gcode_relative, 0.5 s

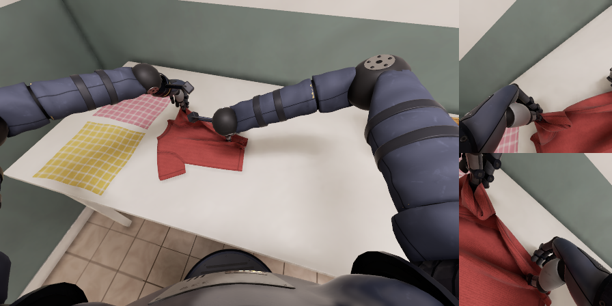R 573 -49 32, 7 -2 -100, 95 -31 7, 26, tips 15 26 125, 21 67 126, 4 67 125, -13 68 121, -27 70 109. L 667 115 100, 8 -3 -100, -95 31 -9, 0, tips 14 -42 126, 22 -53 126, 4 -51 125, -13 -47 121, -27 -49 109. Base. Head -5 55. Camera 122 -6 558, 57 -5 -82, -9 -100 0

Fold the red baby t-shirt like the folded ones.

T1 G91 G1 X-5.8 Y-11.2 Z-0.2
